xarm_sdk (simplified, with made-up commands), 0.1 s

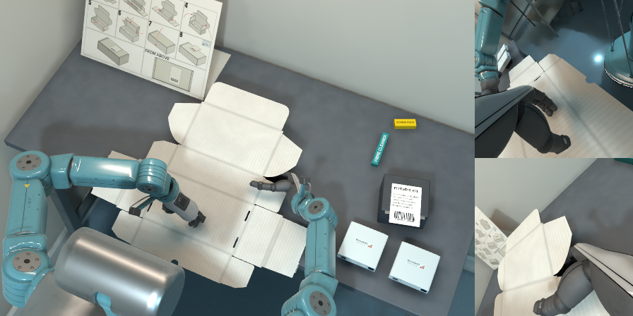R 672 22 852, -19 97 -15, 82 8 -56, 70, tips 15 4 124, 21 89 125, 4 89 125. L 479 156 826, 14 32 -94, -17 94 30, 53, tips 15 -15 124, 21 -84 126, 5 -81 126. Base. Camera -143 -414 2454, 44 28 -85, 51 -86 -1
right.set_servo_cartesian([671.8, 22.1, 852.3, -104.6, -54.6, 23.3])
right.set_gripper_position(622)
right.move_thumb(15.2, 4.0, 124.2)
right.move_index(21.0, 88.9, 125.4)
right.move_middle(4.1, 89.4, 125.1)
left.set_servo_cartesian([479.4, 156.3, 826.1, 162.2, 10.5, -173.2])
left.set_gripper_position(469)
left.move_thumb(15.1, -14.6, 124.4)
left.move_index(21.1, -83.8, 125.6)
left.move_middle(4.7, -81.4, 125.5)
base.move(0.0, 0.0, 0.0)

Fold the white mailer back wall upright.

right.set_servo_cartesian([671.9, 22.3, 852.6, -104.6, -54.7, 23.4])
right.set_gripper_position(619)
right.move_thumb(15.6, 4.1, 124.2)
right.move_index(21.1, 89.1, 125.4)
right.move_middle(4.2, 89.8, 125.1)
left.set_servo_cartesian([497.5, 158.8, 836.5, 162.1, 5.3, -173.5])
left.set_gripper_position(465)
left.move_index(21.1, -82.0, 125.5)
left.move_middle(3.7, -80.9, 126.0)
base.move(0.0, -0.2, 0.0)
